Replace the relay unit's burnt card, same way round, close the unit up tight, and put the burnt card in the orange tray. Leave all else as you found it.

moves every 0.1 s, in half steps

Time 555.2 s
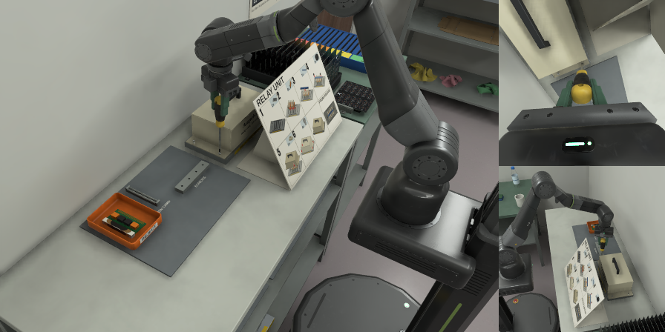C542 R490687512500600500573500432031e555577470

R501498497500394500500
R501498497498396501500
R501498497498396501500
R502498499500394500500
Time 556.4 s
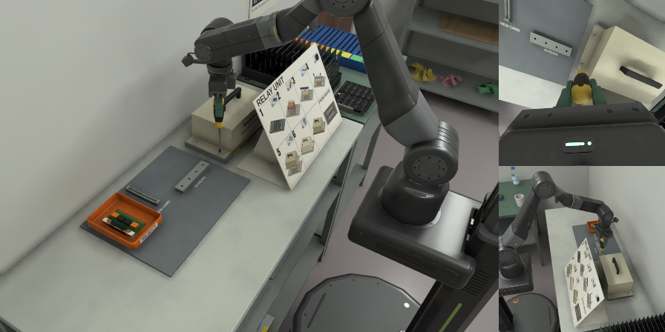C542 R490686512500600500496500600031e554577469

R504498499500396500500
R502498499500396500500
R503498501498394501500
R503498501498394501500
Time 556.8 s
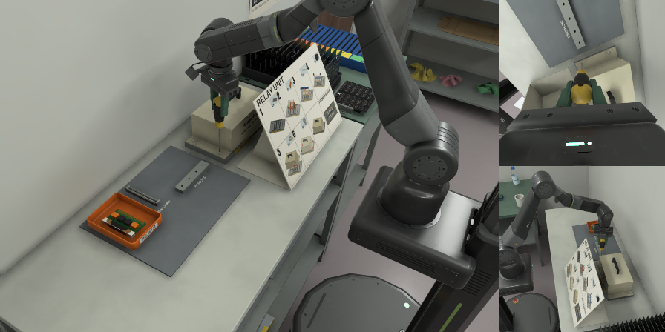C542 R490686512500600500426500568031e555577469

R504498500501394502500
R504498499501402502500
R502502499500438500500
R502506499
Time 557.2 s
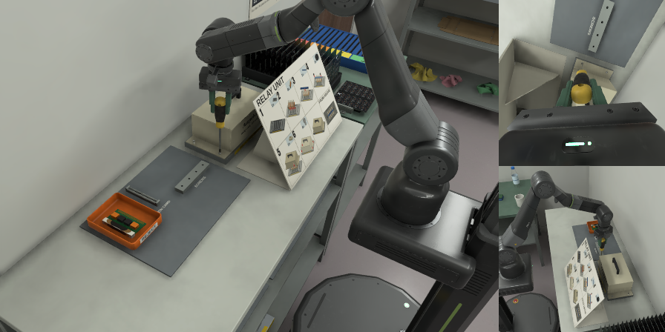C542 R491687512500600500400500509031e555577469

R502506499
R502504499
R502502499500500500500
hold
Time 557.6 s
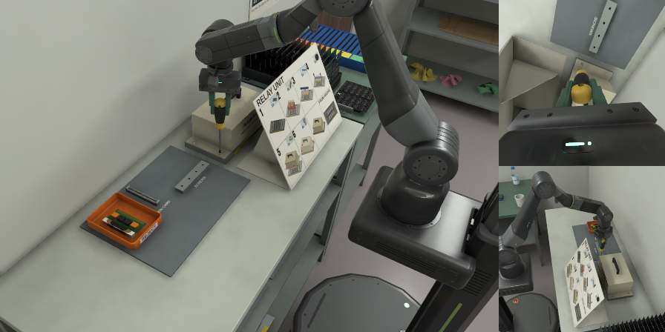C542 R490688512500600500400500507031e554577470

hold
R502502499500544500500
R502502499500588500500
R502502499500606500500
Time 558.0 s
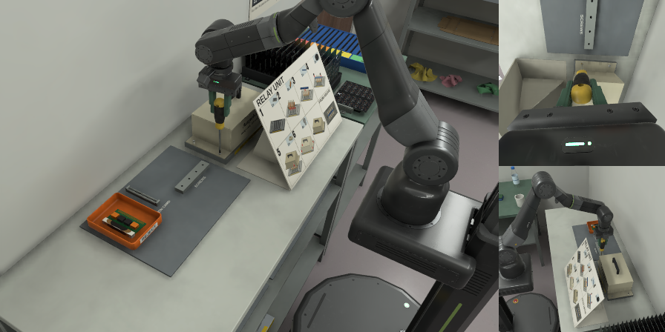C542 R490688512500600500411500546031e554577470

R502502499502608499500
R501502497502610499500
R500502500502610499500
R500502500500608500500
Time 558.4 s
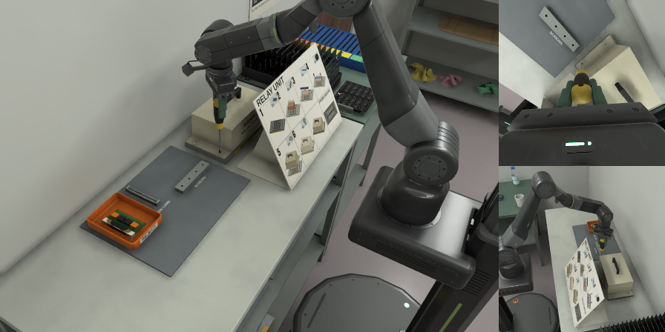C542 R490688512501600500471500596031e554577470

R503502501500608500500
R502502499501610502500
R502502499502610499500
R500502500500608500500
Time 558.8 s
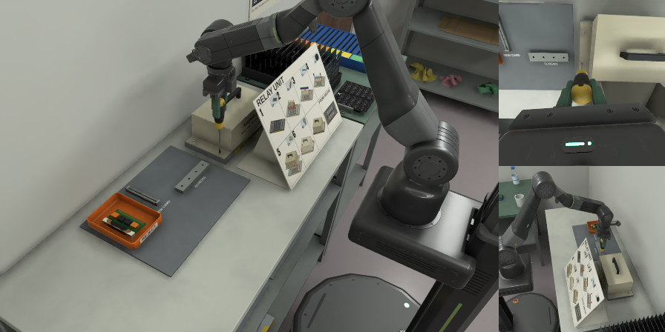C542 R490688512500600500549500587031e554577470

R501502502500608500500
R503502501500608500500
R503502501502608499500
R503502501503610501500
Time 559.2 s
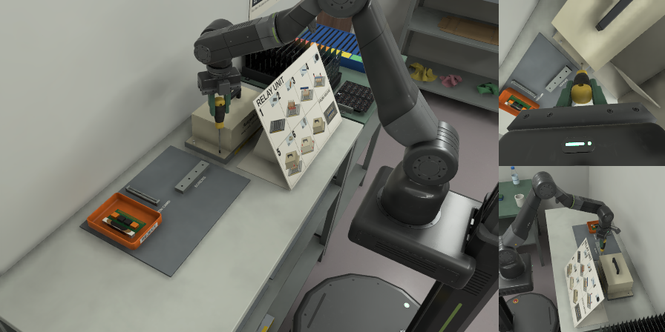C542 R490688512500600500596500527031e554578470

R503502501503610501500
R503502501500608500500
R503502501500608500500
R503502501502608499500
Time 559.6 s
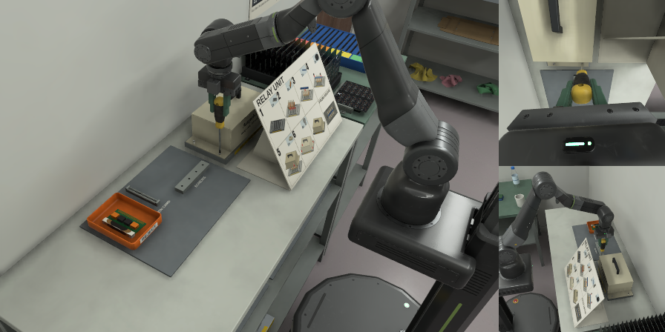C542 R490688512500600499591499458031e554578470

R504502499503608501500
R504502499503610501500
R503502501502610499500
R503502501500608500500
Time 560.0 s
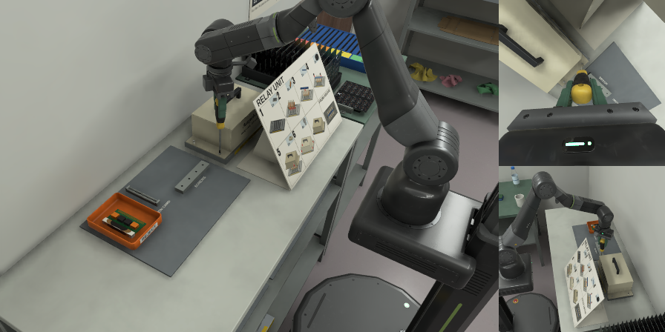C542 R490688512500600499524499403031e554577470

R504502500500600500500
R504496499503556501500
R502492499502504499500
R500490500500452500500
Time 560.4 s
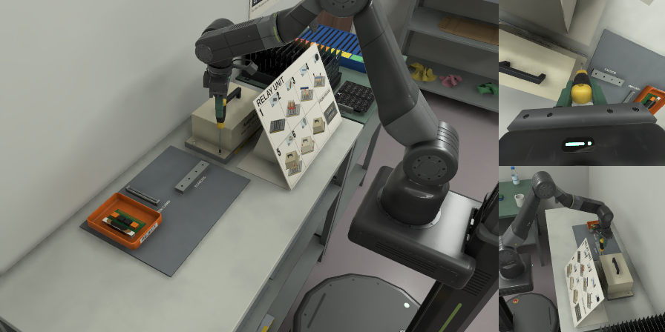C542 R490687512500600500498500400031e554577470

R500494500500414500500
R502496499500398500500
R502498499500396500500
R502498499498396501500
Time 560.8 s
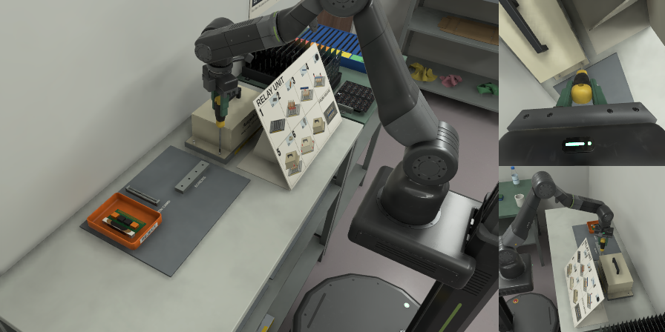C542 R490687512500600500566500425031e554577470

R502498499498394501500
R500498500498394501500
R501498497500394500500
R501498497500396500500
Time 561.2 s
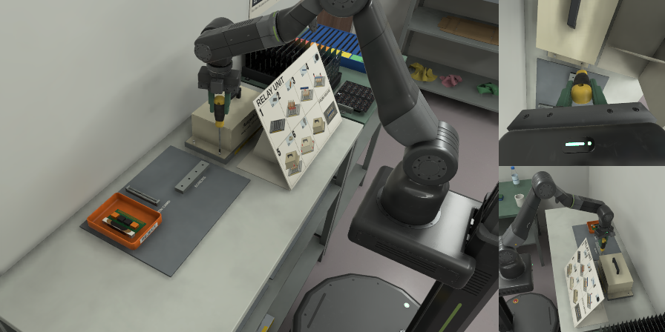C542 R490687512500600500600500494031e554577470

R501498497500396500500
R502498499500394500500
R502498499500394500500
R502498499498394501500
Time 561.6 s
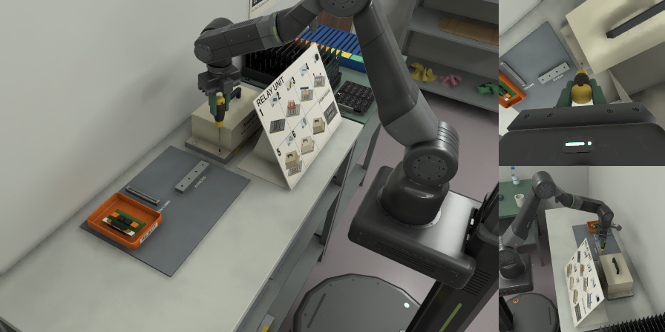C542 R490687512500600500581500559031e554577470

R503498497498396501500
R504498499500396500500
R504498499500394500500
R502498499500394500500
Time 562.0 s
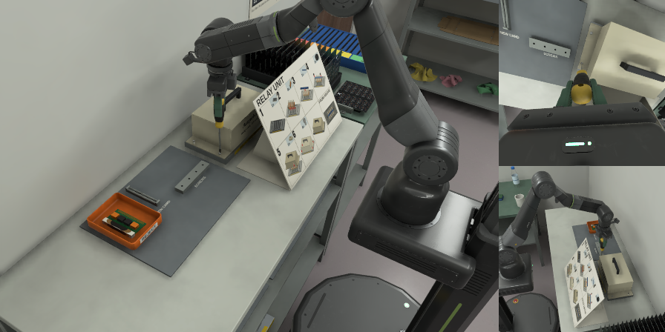C542 R490687512500600500506500600031e554577470

R502498499500394500500
R504498499500394500500
R504498499500396500500
R502498499498396501500
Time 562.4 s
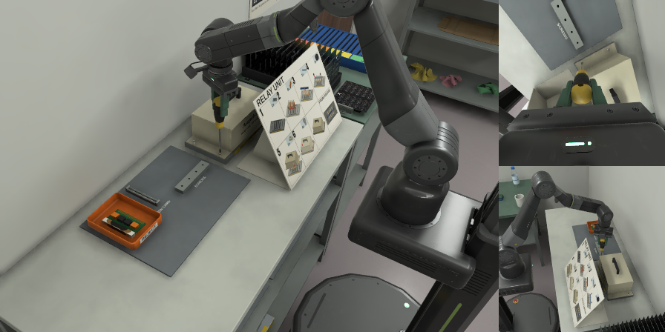C542 R490687512501600500434500575031e555577469

R502498499498394501500
R504498500501394502500
R504498500501402502500
R502502499500438500500
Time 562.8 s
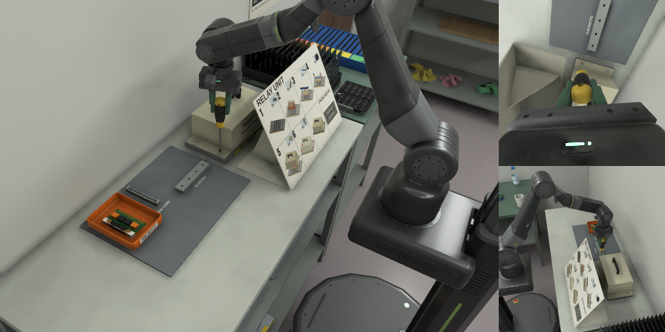C542 R491687512500600500402500517031e555577469

R502506499
R502506499
R503504501500500500500
hold
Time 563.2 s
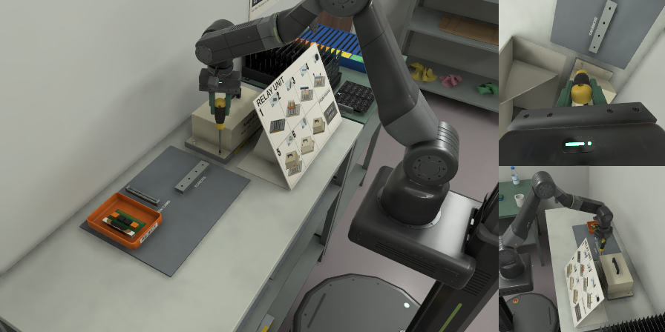C542 R490688512500600500400500507031e554577470

R502502499
hold
hold
R502502499500544500500
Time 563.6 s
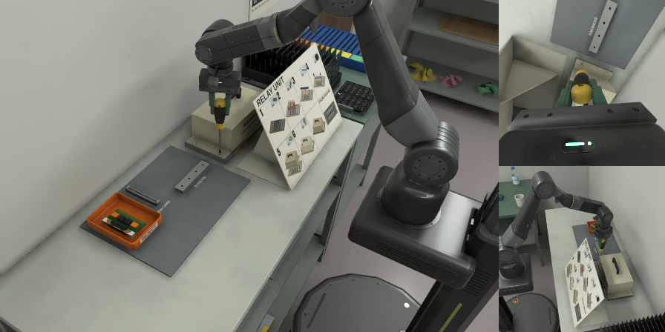C542 R490688512500600500400500507031e554577470

R502502499500588500500
R502502499502606499500
R502502499502608499500
R502502499502610499500
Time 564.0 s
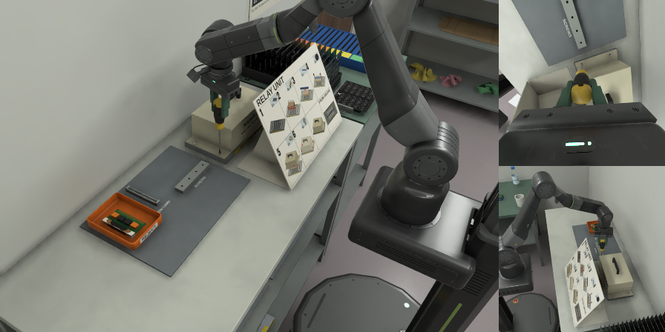C542 R490688512500600500436500577031e554577470

R502502499500610500500
R500502500500608500500
R500502500502608499500
R500502500502610499500
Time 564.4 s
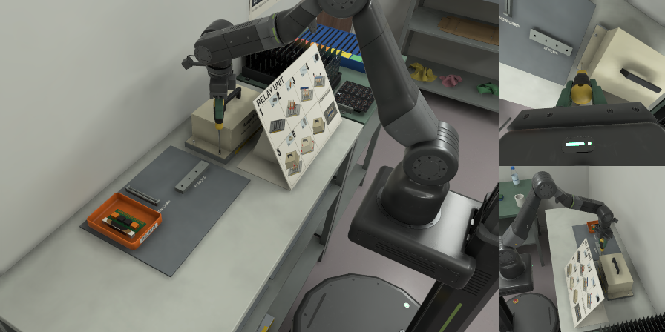C542 R490688512501600500511500599031e554577470

R502502499500610500500
R503502501501608502500
R503502501500608500500
R501502502500608500500
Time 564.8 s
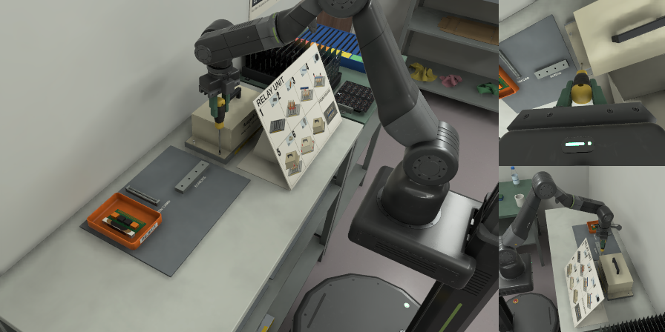C542 R490688512500600499579500562031e554578470

R502502499502610499500
R502502499502610499500
R503502501502608499500
R503502501500608500500
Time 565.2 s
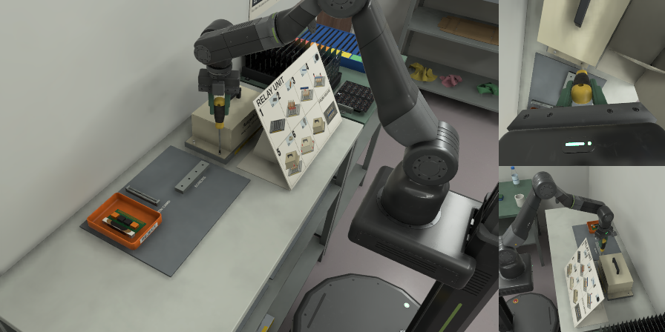C542 R490688512501600500599499487031e554578470

R503502501501608502500
R504502500503610501500
R503502501502610499500
R503502501502608499500
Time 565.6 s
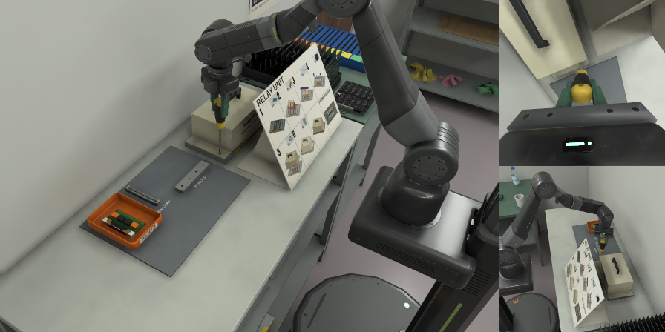C542 R490688512500600499560499420031e554578470

R503502501502608499500
R504502499503610501500
R504502499502600499500
R502496499502556499500
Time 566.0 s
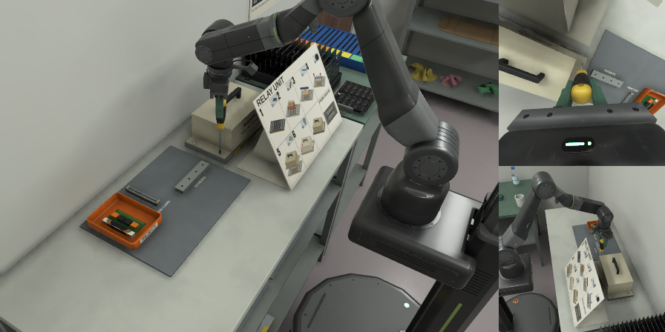C542 R490688512500600500492500400031e554577470

R503492501500504500500
R503490501500452500500
R502494499501414502500
R499496498500398500500
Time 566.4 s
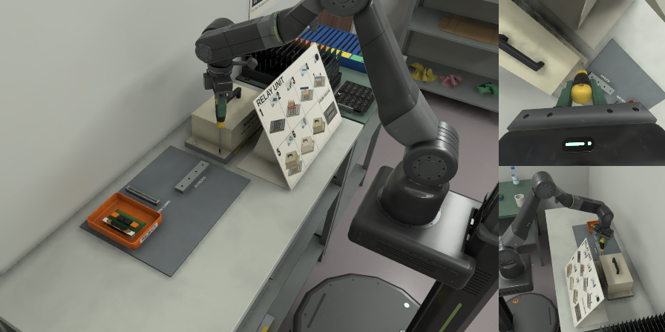C542 R490687512500600500524500403031e555577470

R500498500500396500500
R500498500498396501500
R502498499498394501500
R502498499500394500500
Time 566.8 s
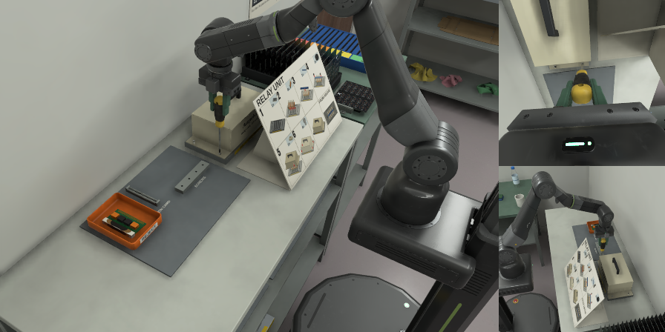C542 R490687513500600500590500457031e554577470

R501498497500396500500
R501498497500396500500
R502498499500394500500
R502498499498394501500
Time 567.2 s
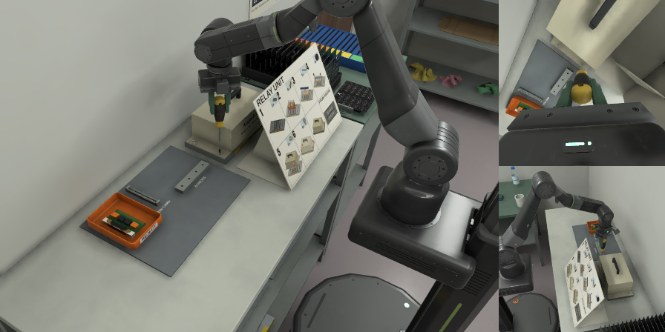C542 R490687512500600500594500533031e554577470

R501498497498394501500
R503498497500396500500
R504498499500396500500
R504498499500394500500
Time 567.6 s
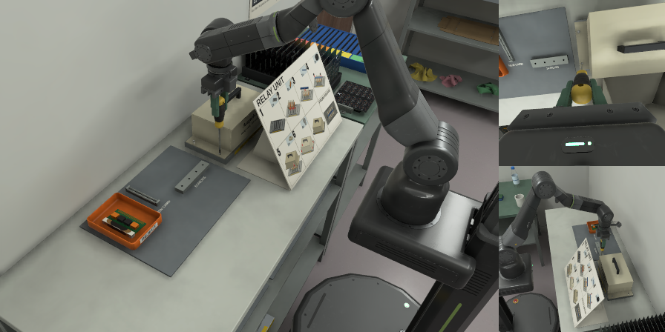C542 R490687512500600500544500590031e554577470

R502498499500394500500
R502498499500394500500
R504498499500394500500
R504498499500396500500
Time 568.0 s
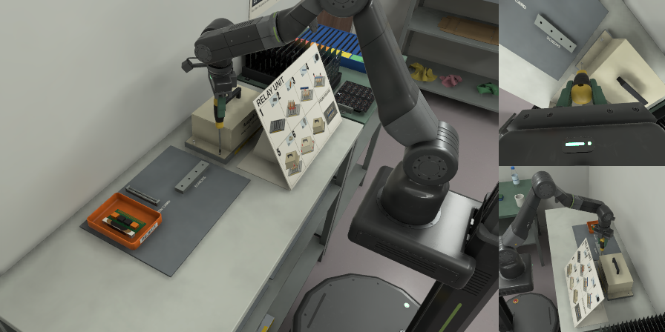C542 R490687512501600500467500594031e554577469

R502498499498396501500
R502498499498394501500
R504498500501394502500
R504498500501394502500
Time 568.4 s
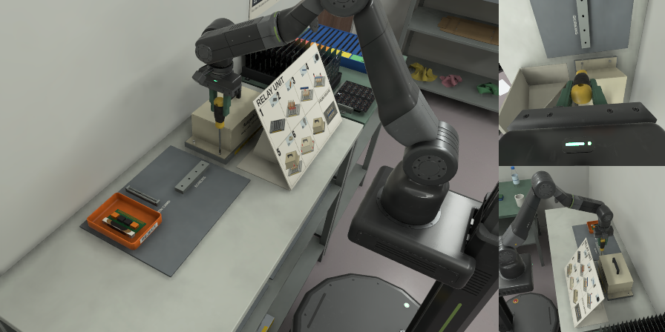C542 R491687512500600500410500543031e555577469

R502498499500402500500
R502502499500438500500
R502504499
R502504499
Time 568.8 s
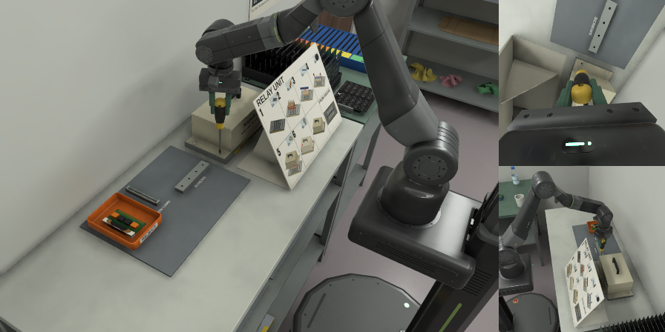C542 R490687512500600500400500507031e555577470

R502504499
R502504499500500500500
hold
hold
R502502499500544500500
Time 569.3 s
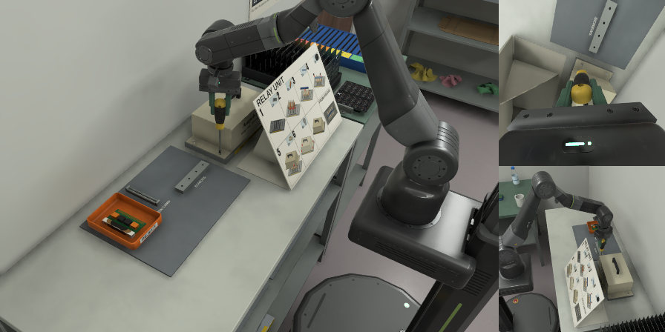C542 R490688512500600500400500507031e554577470

R502502499500588500500
R502502499500606500500
R502502499502606499500
R502502499502606499500
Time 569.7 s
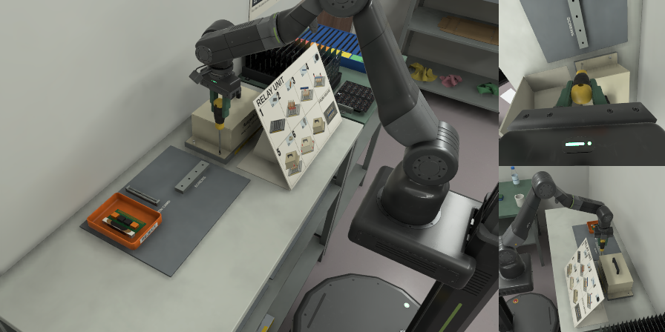C542 R490688512500600500429500570031e554577470

R500502500500608500500
R500502500500608500500
R500502500500606500500
R502502499502606499500
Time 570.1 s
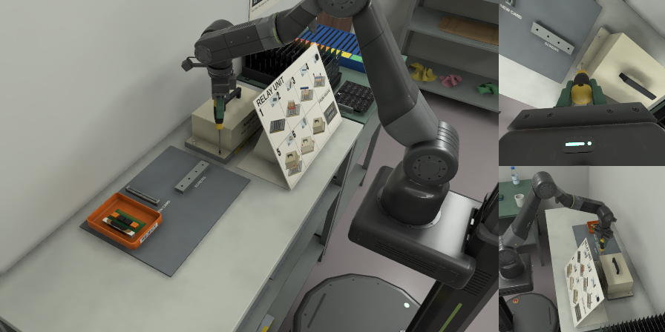C542 R490688512500600500499500600031e554578470

R502502499502608499500
R502502499500608500500
R503502501500608500500
R503502501500608500500
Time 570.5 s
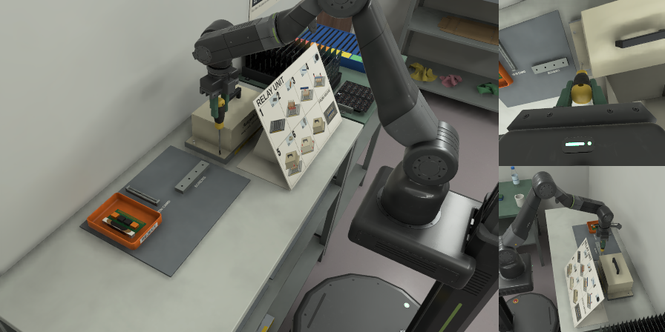C542 R490688512500600500570500571031e554578470

R502502499502606499500
R502502499502606499500
R503502501500608500500
R503502501501610502500
